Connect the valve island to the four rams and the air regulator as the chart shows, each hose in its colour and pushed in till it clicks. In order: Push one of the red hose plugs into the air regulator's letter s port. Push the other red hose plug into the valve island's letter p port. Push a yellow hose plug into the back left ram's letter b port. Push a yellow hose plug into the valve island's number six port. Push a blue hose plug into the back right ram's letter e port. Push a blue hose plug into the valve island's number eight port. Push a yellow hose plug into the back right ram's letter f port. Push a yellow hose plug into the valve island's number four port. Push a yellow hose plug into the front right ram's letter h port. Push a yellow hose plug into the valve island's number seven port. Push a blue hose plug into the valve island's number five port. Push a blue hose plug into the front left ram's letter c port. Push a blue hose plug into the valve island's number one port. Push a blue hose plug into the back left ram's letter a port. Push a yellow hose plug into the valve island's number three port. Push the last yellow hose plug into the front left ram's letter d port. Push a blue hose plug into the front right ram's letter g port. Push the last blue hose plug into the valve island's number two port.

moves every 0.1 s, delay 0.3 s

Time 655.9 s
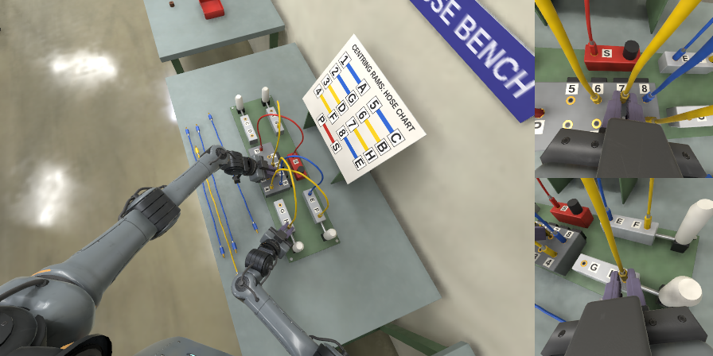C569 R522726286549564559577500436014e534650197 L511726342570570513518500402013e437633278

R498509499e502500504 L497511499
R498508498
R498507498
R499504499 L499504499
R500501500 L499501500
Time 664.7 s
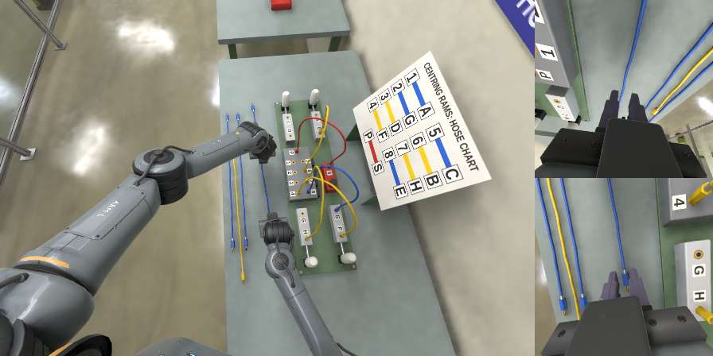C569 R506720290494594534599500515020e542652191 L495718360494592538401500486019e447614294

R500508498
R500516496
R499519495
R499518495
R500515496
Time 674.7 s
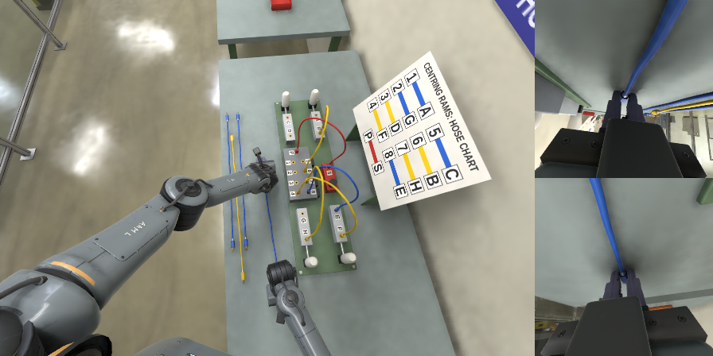C569 R516732217508585448599500514014e548650171 L494732359489571569401500485013e455626283

R508466509515506501500e524491476 L499467502484492496500
R509465513514509501500e521492483 L499467504485489495500
R510465518513510501500e521493490 L498466507487487495500
R510466522513510500500e522495498 L498466509488486494500
R511465526513510499500 L499466510488486492500
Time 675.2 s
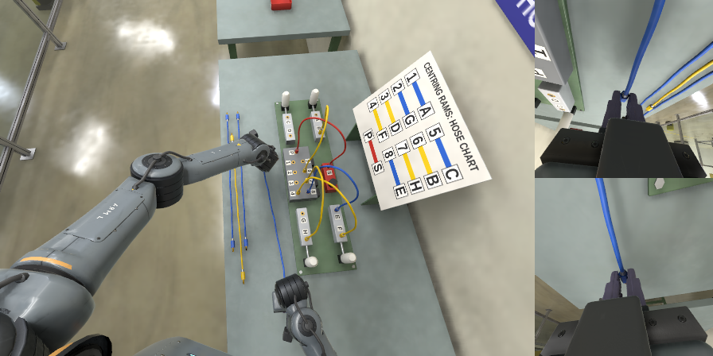C569 R519717220502596473600500507014e559647159 L494717360489587547403501475013e444617293

R512464529512510499500 L499466511489487491500
R512463532512511498500 L500465512490487490500
R512464534512511498500 L501465513492487490500
R514465537512510497500 L502465515493488489500
R514465538512510497500 L502466516494488487500
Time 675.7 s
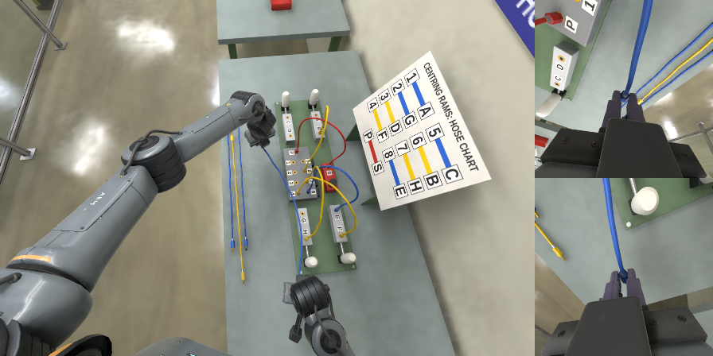C569 R525697234500600497599500487014e572644158 L493698365494597525413507451013e446608298

R514466539512509496500 L503467517495488486500
R514468540512509496500 L505469518496489486500
R516470542512510496500 L506470519497490486500
R517471543512510495500 L506471519499490485500
R516472543511510494500 L507472519500490485500
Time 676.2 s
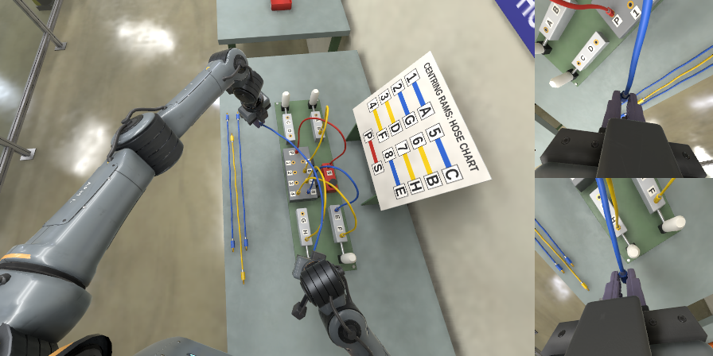C569 R532678255507598519595499469014e583645174 L495680374513598514430519431013e447597303

R517473543511510494500 L507473518500490485500
R518475544512510494500 L510474517501491485500
R519477545512510493500 L510477515501491485500
R519479546511510493500 L512479511500491486500
R519481547511511492500 L514479508500491487500
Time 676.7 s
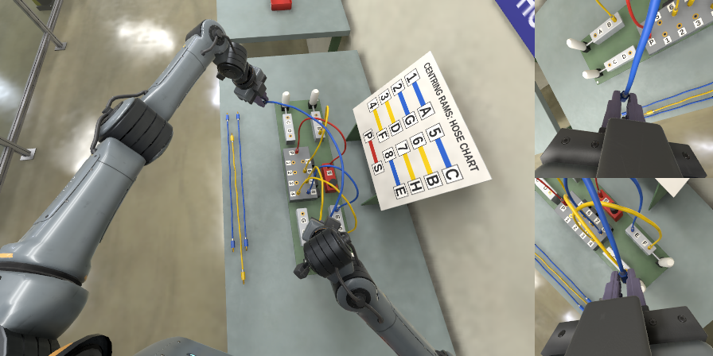C569 R542662279523590537587499450014e590643196 L499664384537591517452535419013e444591305

R518484548510511491500 L515482503499491487500
R517486548510510491500 L516485498498492488500
R515489549510510491500 L518487493496492488500
R514491550510510491500 L521488490494491488500
R512493549509510491500 L522491488492490489500
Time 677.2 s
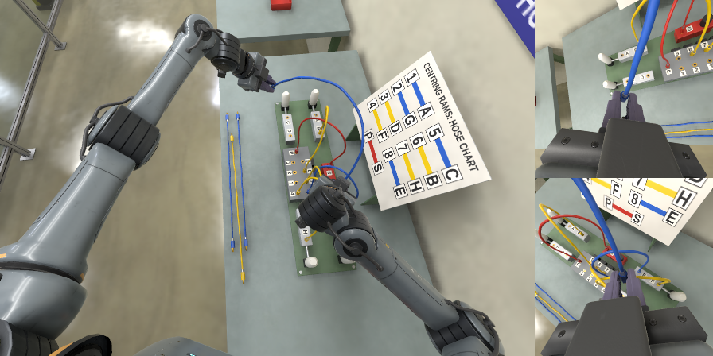C569 R552652305545576548574498433014e595634220 L506653388555580525477543413013e437595305

R510495548508510491500 L522493487491490489500
R508497545506510492500 L522494488489490490500
R507499540504510494500 L521496490488489492500
R507500534502510497500 L519497493488488495500
R506501528501509499500 L516499496487488496500
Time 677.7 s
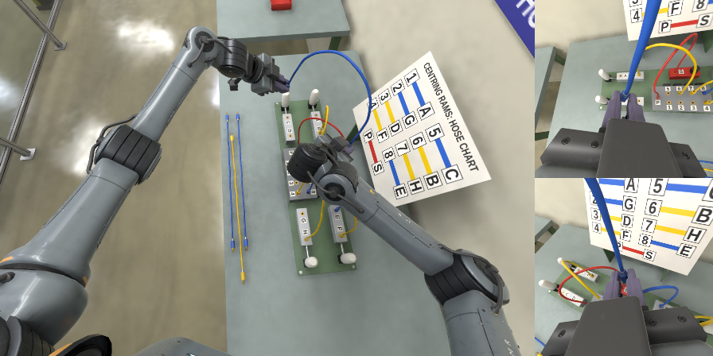C569 R559648332567557548559498419014e591619243 L517647382566571526502533405013e435604301

R506502522500506500500 L513499500487490497500
R506503517500504500500 L511500502489493498500
R505503512500503500500 L509501502491496498500
R504503509 L506501502494498498500
L503500501497499499500
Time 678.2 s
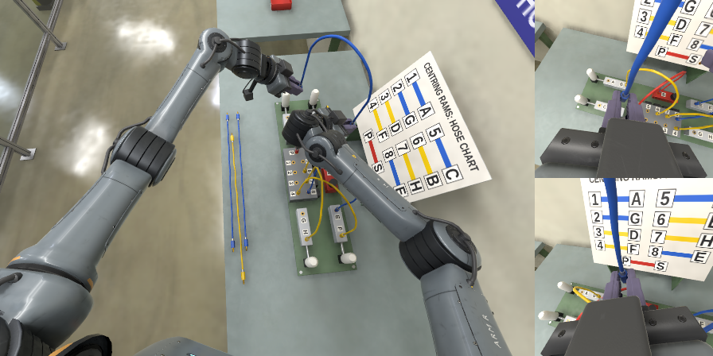C569 R563648348576553538545498411014e578612256 L526646380567570523524508403013e442605300

L501500500499500500500
hold
hold
hold
hold
